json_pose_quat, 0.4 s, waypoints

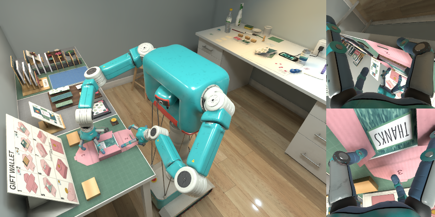R 502 -119 33, 5 -12 -99, 96 29 1, 70, tips 0 -41 122, 101 0 104, 0 42 124, -95 0 110. L 290 -38 31, 27 -76 -59, -14 58 -80, 81, tips 0 47 123, 92 0 112, 0 -47 123, -96 0 109. Base. Camera 587 664 881, -43 -62 -66, -82 57 0
{"right": {"position": [0.502, -0.119, 0.033], "rotation": [0.053, 0.595, 0.801, -0.033], "gripper": 0.070, "thumb": [0.000, -0.041, 0.122], "index": [0.101, 0.000, 0.104], "middle": [0.000, 0.042, 0.124], "ring": [-0.095, 0.000, 0.110]}, "left": {"position": [0.290, -0.038, 0.031], "rotation": [0.088, -0.124, 0.884, -0.442], "gripper": 0.081, "thumb": [0.000, 0.047, 0.123], "index": [0.092, 0.000, 0.112], "middle": [0.000, -0.047, 0.123], "ring": [-0.096, 0.000, 0.109]}, "base": [0.000, 0.000, 0.000]}

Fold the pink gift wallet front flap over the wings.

{"right": {"position": [0.503, -0.122, 0.028], "rotation": [0.058, 0.596, 0.800, -0.028], "gripper": 0.069, "thumb": [0.000, -0.041, 0.123], "index": [0.102, 0.000, 0.101], "middle": [0.000, 0.043, 0.124], "ring": [-0.097, 0.000, 0.108]}, "left": {"position": [0.295, -0.039, 0.042], "rotation": [0.071, -0.101, 0.886, -0.446], "index": [0.094, 0.000, 0.110], "middle": [0.000, -0.047, 0.124]}}
